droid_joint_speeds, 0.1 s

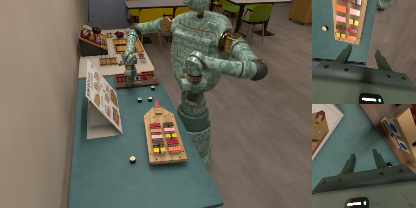R joints 22 76 -49 120 -142 84 80, 308 -375 853, -2 1 -100, -88 -47 2, 51. L joints 91 54 -77 99 133 -125 -40, 480 301 1091, 0 0 -100, -79 61 0, 69. Torso joints 377. Base. Camera 1248 824 1713, -58 -58 -57, -71 70 1

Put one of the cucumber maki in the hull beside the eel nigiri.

[-0.04, -0.02, 0.01, -0.07, 0.02, -0.04, 0.11, 0.54, 0.00, 0.00, 0.00, 0.00, 0.00, 0.00, 0.00, 0.37, 0.000, 0.000, 0.000, 0.00]
